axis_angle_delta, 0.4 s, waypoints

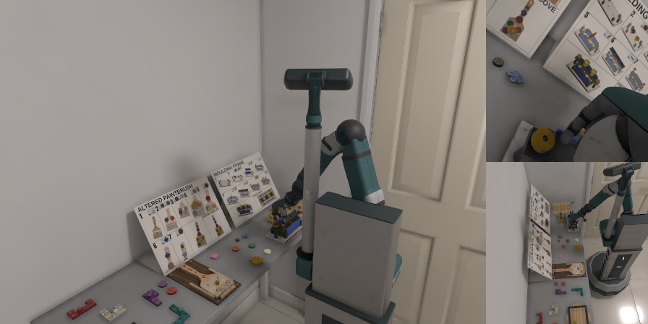R 157 436 85, 0 0 -100, 26 97 0, 15, tips 15 25 124, 15 67 125, 6 43 74. Base. Camera -1021 -302 870, 74 59 -33, 62 -79 -3

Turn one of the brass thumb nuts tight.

position: -2.4 2.0 0.0; rotation: 0.05 -0.03 1.00 3.8; gripper: 1.5; thumb: 0.0 0.1 0.0; index: 0.0 0.0 0.1; middle: 0.0 0.0 0.0
